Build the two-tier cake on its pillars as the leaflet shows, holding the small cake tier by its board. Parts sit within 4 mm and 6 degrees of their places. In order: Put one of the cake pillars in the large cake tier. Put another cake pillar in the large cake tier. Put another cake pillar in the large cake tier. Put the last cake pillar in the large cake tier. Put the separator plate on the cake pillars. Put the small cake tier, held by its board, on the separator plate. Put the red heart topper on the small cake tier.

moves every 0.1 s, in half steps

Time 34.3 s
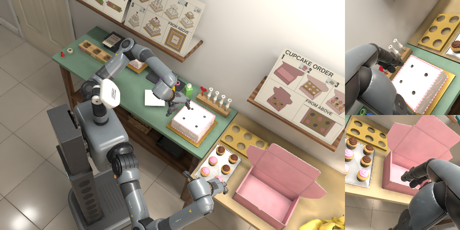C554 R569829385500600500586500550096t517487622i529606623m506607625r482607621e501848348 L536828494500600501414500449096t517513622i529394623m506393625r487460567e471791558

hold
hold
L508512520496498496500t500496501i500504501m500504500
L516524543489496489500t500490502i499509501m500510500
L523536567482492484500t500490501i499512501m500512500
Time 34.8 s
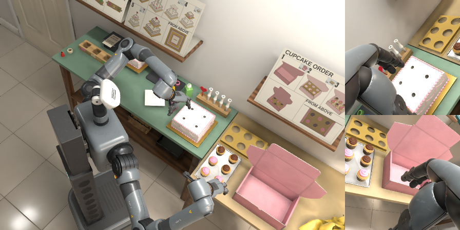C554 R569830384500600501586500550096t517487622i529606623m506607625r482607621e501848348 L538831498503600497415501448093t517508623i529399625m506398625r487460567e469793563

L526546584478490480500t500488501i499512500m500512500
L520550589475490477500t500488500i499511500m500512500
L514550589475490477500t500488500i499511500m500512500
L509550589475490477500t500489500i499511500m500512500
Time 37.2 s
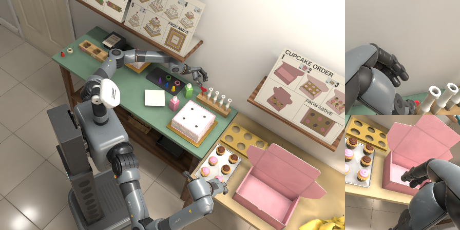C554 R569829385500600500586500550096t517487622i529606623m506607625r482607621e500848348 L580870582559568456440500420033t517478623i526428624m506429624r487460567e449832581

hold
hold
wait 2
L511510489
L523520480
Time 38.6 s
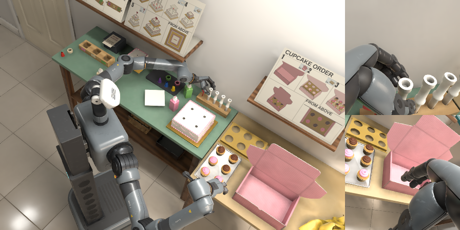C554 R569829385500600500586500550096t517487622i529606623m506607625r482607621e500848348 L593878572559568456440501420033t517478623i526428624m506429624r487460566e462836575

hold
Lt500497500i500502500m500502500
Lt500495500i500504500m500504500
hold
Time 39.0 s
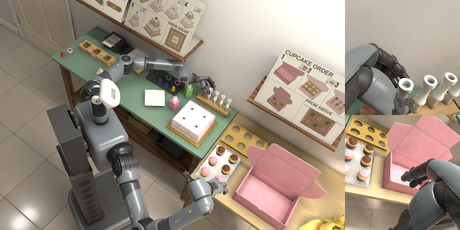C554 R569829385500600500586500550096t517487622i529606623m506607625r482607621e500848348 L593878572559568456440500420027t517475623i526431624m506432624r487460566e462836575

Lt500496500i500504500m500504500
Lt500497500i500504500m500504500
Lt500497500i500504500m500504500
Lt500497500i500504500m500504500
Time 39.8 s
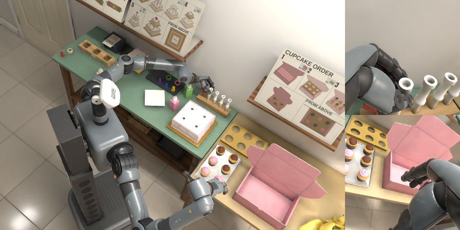C554 R569829385500600500586500550096t517487622i529606623m506607625r482607621e500848348 L593878572559568456440500420013t517469624i525440625m506439625r487460566e463836575

hold
Lt500494498i500501499m500502499r500499500
Lt501489497i500501499m500505498r500500498
Lt501487497i500503499m500506498r500500497
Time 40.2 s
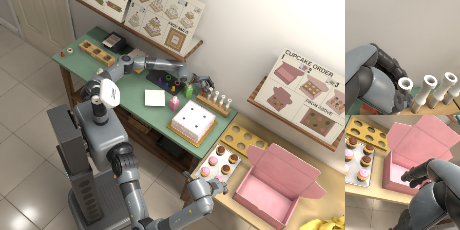C554 R569829385500600500586500550096t517487622i529606623m506607625r482607621e500848348 L593878572559568456440500420011t517468623i525441624m506439624r487459565e463836575

Lr500500497
Lt500490497i500505498m500506498r500500497
Lr500500497
Lr500500497
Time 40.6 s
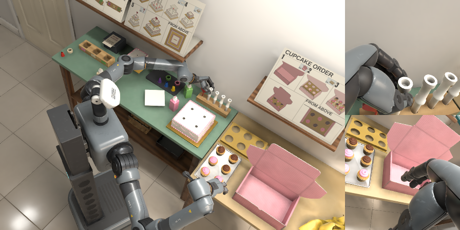C554 R569829385500600500586500550096t517487622i529606623m506607625r482607621e500848348 L593878572559568456440500420010t517467623i525441624m506439624r487459561e462836575

L500498500
L500478500i500504499r500499497
L500456500t501492498i500503499
L499450493499504499500t501494499i500502500m500505499
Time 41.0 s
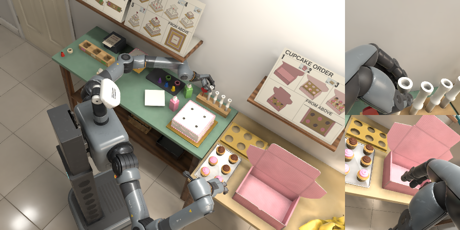C554 R569829385500600500586500550096t517487622i529606623m506607625r482607621e500848348 L593872572559568456440500420011t517467623i525441624m506439624r487459558e462834575

L497458480499510499500r500499499
L496472456500520500500
L499484436501526499500t500493498
L515486418500526500500
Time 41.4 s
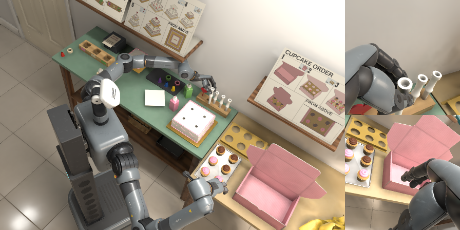C554 R569829385500600500586500550096t517487622i529606623m506607625r482607621e501848348 L593867560551568447428500430011t517468624i525441625m506439625r486458557e462834575

L535484407500522500500
L549480407500516500500
L559480409500510500500
L563480413
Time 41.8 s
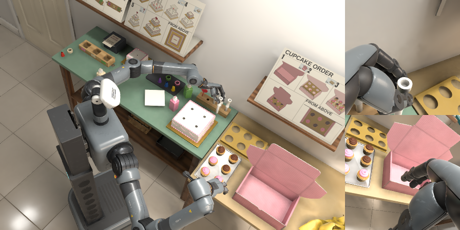C554 R569829385500600500586500550096t517487622i529606623m506607625r482607621e500848348 L604863540545568442421500439011t517468623i525441625m506439625r486458557e474834567

L565482417500502500500t500492498i500503499m500505498
L558478419t500491497m500506497
L545478423499498499500t501490497i500504498
L512476444499494499500
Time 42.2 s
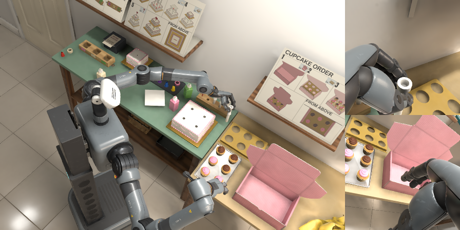C554 R569830385500600500586500550096t517487622i529606623m506607625r482607621e500848348 L616858522545568441421499439010t517467623i525441624m506439625r486458557e487830552

L479476467501490499500t500492498i500503499m500505498
L442480498501488499500t500491498m500506498
L414484517500488500500t500492498m500505498
L399488531499488501500t500491497m500506497
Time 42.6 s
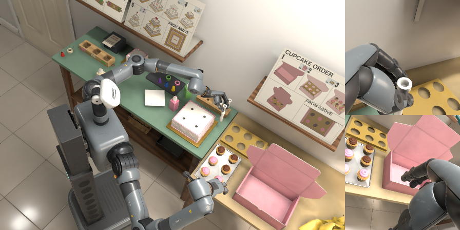C554 R569829385499600500586500550096t517487622i529606623m506607625r482607621e500848348 L602854522551567446427501432011t517467623i525441624m506439625r486458557e479821562

L398490535500488503500t501490497
L408494531501490501500
L425498526501492501500
L453512518
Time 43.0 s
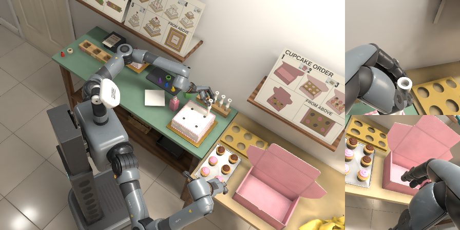C554 R569829385500600500586500550096t517487622i529606623m506607625r482607621e501848348 L584853529555567451433501426010t517467623i525441624m506439624r486458557e463816574

L480520508
L494516503499500501500t500492498
Lt500494498i500502499m500505498
hold
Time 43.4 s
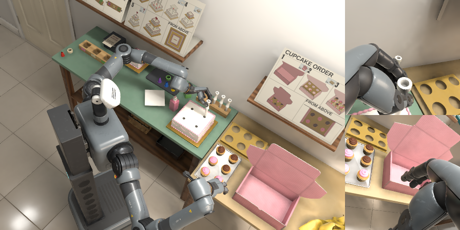C554 R569830385500600500586500550096t517487622i529606623m506607625r482607621e501848348 L582856530555567450433500426011t517468623i525441624m506440624r486458557e461817576

hold
L500500500i500502500
hold
L500502500
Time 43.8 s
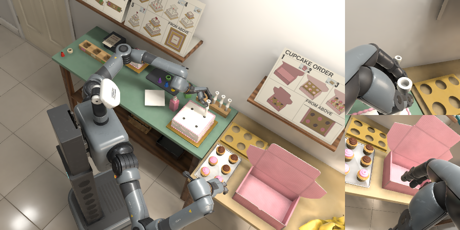C554 R569829385500600500586500550096t517487622i529606623m506607625r482607621e500848348 L582856530555567450433500426011t517468623i525441624m506440624r486458557e461817576

hold
hold
hold
L501510499506500503500
L501522496510500504500
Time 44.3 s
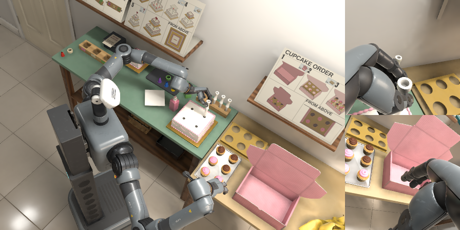C554 R569829385500600500586500550096t517487622i529606623m506607625r482607621e500848348 L582857530554569451433501426011t517468623i525441624m506440624r486458557e461817576

L501532496
L501538499503500500500
L500554500
L499566501
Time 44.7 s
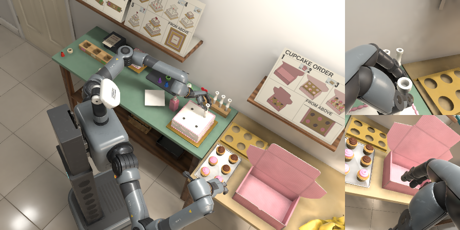C554 R569829385500600500586500550096t517487622i529606623m506607625r482607621e500848348 L582866529553571454433502426011t517468623i525441624m506440624r486458557e463820575

L499562501
L500546500t500495499i500501499m500504498
L499524499t500498500i500501500m500501500
L499508499t500501500i500499500m500499500
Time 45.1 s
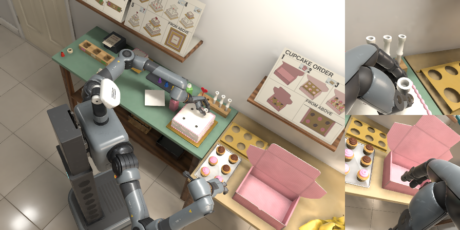C554 R569829385500600500586500550096t517487622i529606623m506607625r482607621e500848348 L582876529553571454433502426012t517468623i525441624m506439624r486458557e464825575

Lt500501500i500499500m500499500
Lt500502500i500498500m500498500
Lt500502500i500497500m500497500
Lt500503500i500496500m500497500
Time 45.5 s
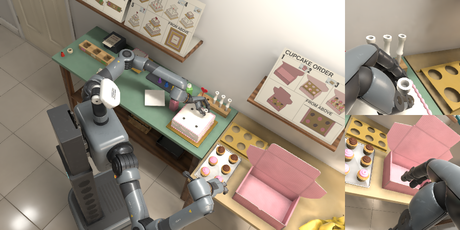C554 R569829385500600500586500550096t517487622i529606623m506607625r482607621e500848348 L582876529553571454433502426016t517471623i525439624m506437624r486458557e464825574

Lt500502500i500495500m500497500r500501504
Lr500501505
Lr500501505
Lr500501505
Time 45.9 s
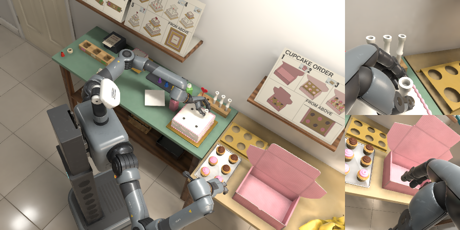C554 R569829385500600500586500550096t517487622i529606623m506607625r482607621e500848348 L582876529553571454433502426022t517472623i525434624m506434625r487459562e464825574

Lr500501505
hold
hold
hold
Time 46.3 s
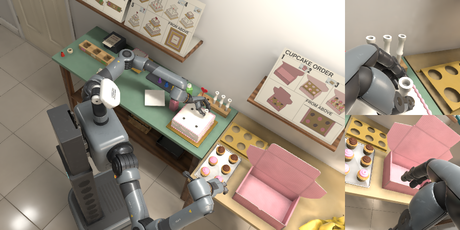C554 R569829385500600500586500550096t517487622i529606623m506607625r482607621e500848348 L582876529553571454433502426022t517472623i525434624m506434625r487460566e464825574

L486490514t500503500i500497500m500497500e486484508
L474480525t500506500i501494500m500494500
L473478529m500495500
L481482529497502500500
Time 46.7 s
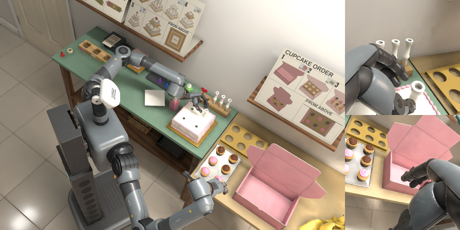C554 R569829385500600500586500550096t517487622i529606623m506607625r482607621e501848348 L578873534553571453433502426033t517478623i526428624m506429625r487460566e459822577

L495490538
L512500550499500499500
L526504570497498497500
L534504584497496497500
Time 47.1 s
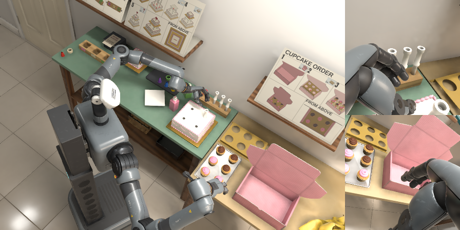C554 R569829385500600500586500550096t517487622i529606623m506607625r482607621e501848348 L581872547554569452433501426033t517478623i526428624m506428625r487460566e456822578

L534504590497494497500
L536506591496492499500
L533504588497490500500
L529504581499492499500
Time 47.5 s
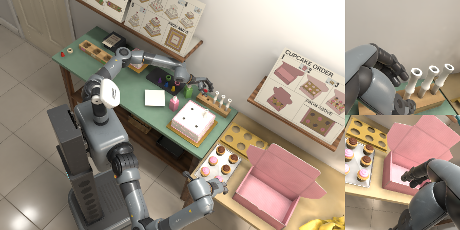C554 R569829385500600500586500550096t517487622i529606623m506607625r482607621e501848348 L589873566557568454437500422033t517478623i526428624m506428625r487460566e459825577

L520500561499492499500
L511500543500494500500
L504498521
L500500506500498500500
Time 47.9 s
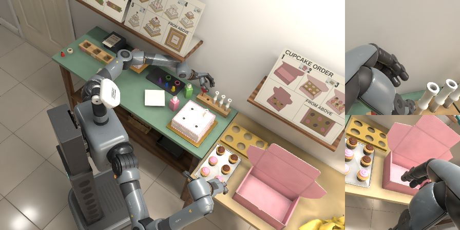C554 R569829385500600500586500550096t517487622i529606623m506607625r482607621e501848348 L591873574559568455440500420034t517478623i526428624m506428625r487460566e461828576

hold
hold
L516508487
L531518475
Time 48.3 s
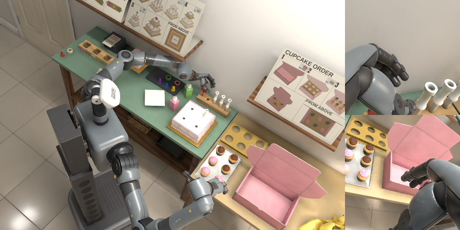C554 R569829385500600500586500550096t517487622i529606623m506607625r482607621e501848348 L593874572559568456440500420034t517478623i526428624m506428625r487460566e462828576

L539524468
L540522469
L533514474
L526508481
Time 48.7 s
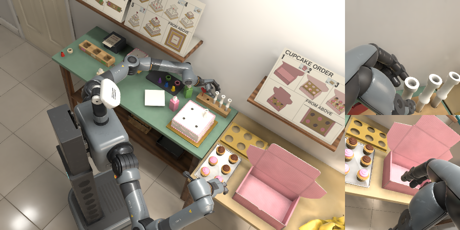C554 R569830385500600500586500550096t517487622i529606623m506607625r482607621e501848348 L601878566559568456440500420034t517478623i526428624m506428625r487460566e470831570

L514502489
hold
hold
Lt500497500i500502500m500503500
L500500500t500494500i500504500m500505500
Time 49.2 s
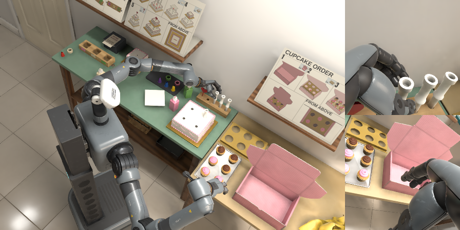C554 R569829385500600500586500550096t517487622i529606623m506607625r482607621e501848348 L602878565559568456440500420033t517478623i526428624m506429625r487460566e472832568

Lt500495500m500505500
Lt500496500i500504500m500505500
Lt500497500i500504500m500505500
Lt500497500i500504500m500505500
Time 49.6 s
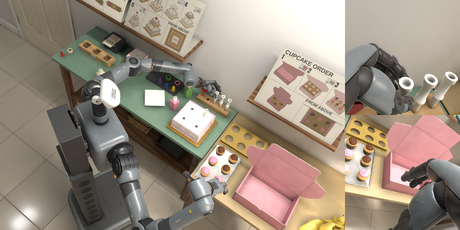C554 R569829385500600500586500550096t517487622i529606623m506607625r482607621e501848348 L602879565559568456440500420021t517472623i525434624m506436625r487460566e472832568

Lt500496500i500504500m500505500
Lt500496500i500504500m500505500
Lt500498500i500504500m500501500
Lt500501500i500504500
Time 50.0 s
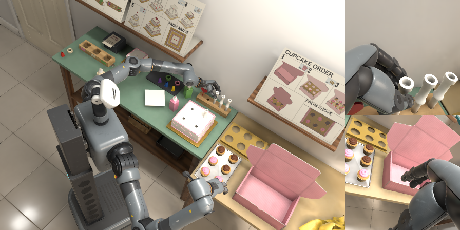C554 R569829385500600500586500550096t517487622i529606623m506607625r482607621e501848348 L602878565559568456440500420014t517470624i525438624m506439625r487460566e472832568

Li500504500
Li500504500
Li500505500
Li500505500
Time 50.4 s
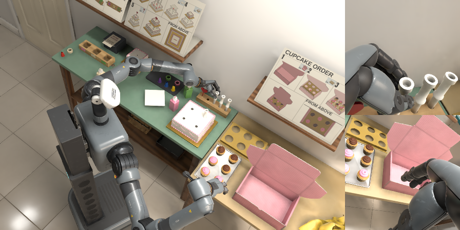C554 R569829385500600500586500550096t517487622i529606623m506607625r482607621e501848348 L602878565559568456440500420014t517471624i524443625m506439625r487460566e472832568

Lt500496499i500501499m500502499
Lt500491498i500501499m500503499r500500498
Lt500493498i500500499r500500497
Lt501494499i500502499m500503499r500500497
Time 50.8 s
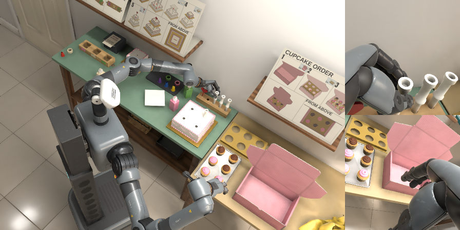C554 R569829385500600500586500550096t517487622i529606623m506607625r482607621e501848348 L602879565559568456440500420011t517469623i524443625m506440625r487460565e472832568

Lt501494499i500503499r500500497
L500500500m500504498r500500497
Lt500493498r500500497
L500496500r500500497
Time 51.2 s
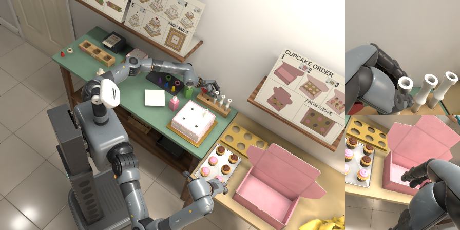C554 R569829385500600500586500550096t517487622i529606623m506607625r482607621e501848348 L602879565559568456440500420011t517469624i524443624m506440624r487460561e472832568

L500476500
L500456500
L496452496500504500500r500499498
L493458487500510500500
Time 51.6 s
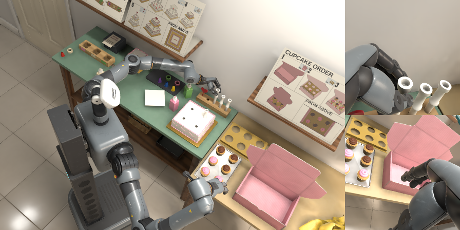C554 R569829385500600500586500550096t517487622i529606623m506607625r482607621e501848348 L602871565559568455439500421010t517469623i524443624m506440624r487459558e471829569

L485474476500520500500
L481486460500528500500t501494499r500498499
L492490446500528500500t501493498i500504499m500505498
L514486437500524500500t501494499i500503499m500504499
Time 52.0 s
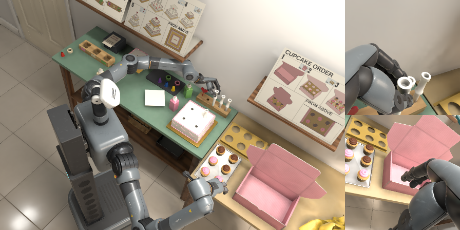C554 R569829385500600500586500550096t517487622i529606623m506607625r482607621e501848348 L599867556549568446426500432010t517469623i524444624m506440624r486457557e469831571

L539482426500516500500
L559480420500508500500
L572478422t501493498m500504498
L572478425499496499500
